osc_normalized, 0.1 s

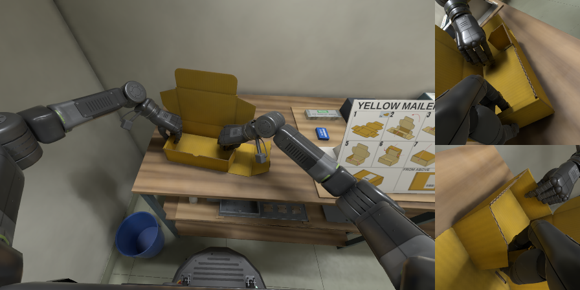R 506 -25 839, 28 6 -96, 6 99 8, 0, tips 17 43 123, 18 58 127, 5 52 124, -13 50 120, -27 52 109. L 513 181 865, 2 1 -100, 9 100 1, 4, tips 14 -29 125, 18 -50 124, 6 -47 60, -10 -41 57, -22 -41 52. Base. Head 2 50. Camera 75 1 1402, 62 2 -78, 3 -100 0

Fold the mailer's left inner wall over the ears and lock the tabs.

[0.000, 0.000, 0.000, 0.000, 0.000, 0.000, 1.00, 0.000, 0.000, 0.000, 0.000, 0.000, 0.000, 0.000, 0.000, 0.000, 0.000, 0.000, 0.000, 0.000, 0.000, 0.000, 0.005, 0.001, 0.019, 0.000, 0.000, 0.000, 0.88, -0.001, 0.013, 0.002, -0.004, -0.013, 0.003, 0.000, 0.000, 0.000, 0.000, 0.000, 0.000, 0.000, 0.000, 0.000, 0.000, 0.000, 0.000, 0.000, 0.000]
